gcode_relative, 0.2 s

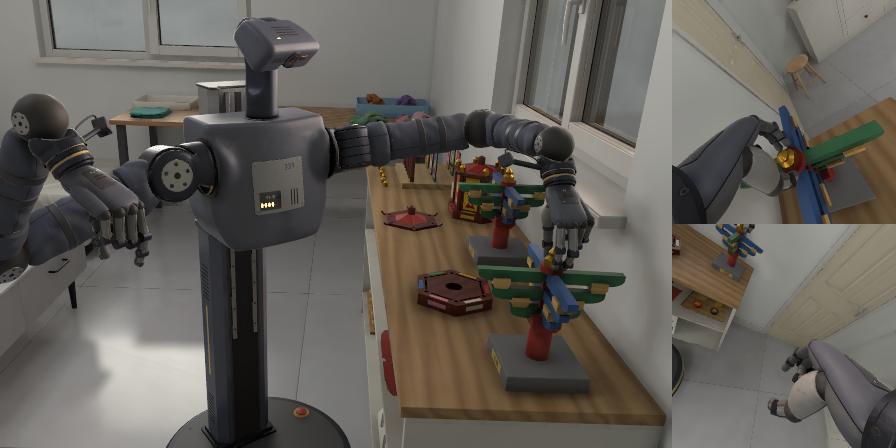R 341 -401 332, 1 -1 -100, 82 57 0, 29, tips 15 16 125, 15 77 126, 7 43 74, -10 40 66, -22 39 59. L 590 327 251, 0 0 -100, -86 52 0, 38, tips 15 -21 124, 23 -74 125, 6 -74 125, -10 -41 61, -22 -40 56. Base. Camera 1184 -625 694, -76 55 -35, 58 81 3

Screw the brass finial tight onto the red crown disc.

T2 G91 G1 X0.2 Y-0.4 Z-0.1 A0.2 B-0.1 C18.5 S37.6
T2 M100 (middle) 0.0 1.2 -0.3
T2 M100 (ring) 0.0 2.2 2.8
T2 M100 (little) -0.8 -0.5 0.1
